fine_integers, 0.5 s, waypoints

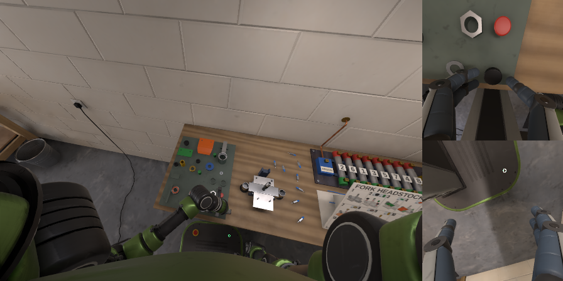R 32 -206 538, 8 -3 -100, 95 -29 9, 126, tips 0 -75 146, 12 74 147, -12 74 147. L 234 -15 863, 0 0 -100, -12 -99 0, 46, tips 0 32 146, 12 -31 147, -12 -31 147. Base. Camera 100 6 1727, 53 4 -84, 8 -100 0
3153,-20614,53774,24683,18221,797,12610,0,-7489,14557,1152,7365,14673,-1152,7365,14673,23364,-1518,86279,-31340,1903,-3,4619,0,3225,14575,1151,-3104,14650,-1152,-3104,14650,0,0,0

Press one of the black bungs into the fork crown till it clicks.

3175,-20665,53842,24696,18225,808,12610,0,-7483,14560,1152,7361,14675,-1151,7361,14675,23398,-1534,85445,-31345,1907,-7,4550,0,2987,14577,1152,-2921,14653,-1151,-2921,14653,5,-35,7
